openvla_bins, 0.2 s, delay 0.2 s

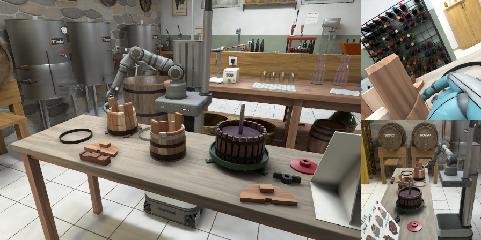R -375 -46 1294, 71 49 -51, -68 27 -68, 30, tips 13 11 104, 13 70 105, 5 37 53. Base. Camera 514, 0 -93 -36

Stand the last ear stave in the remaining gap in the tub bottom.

128 128 128 128 128 128 104 128 127 128 128 129 127 128 128 128 128 128 128
